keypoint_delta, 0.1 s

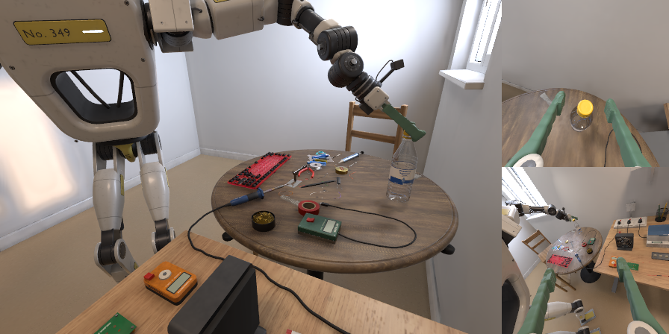R -519 -70 454, 87 47 14, 2 24 -97, 124. L 437 195 662, 71 66 -23, -31 0 -95, 82. Camera 415, -3 39 92, 100 7 0

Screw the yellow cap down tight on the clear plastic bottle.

R500500500 L492524503512476482521477502
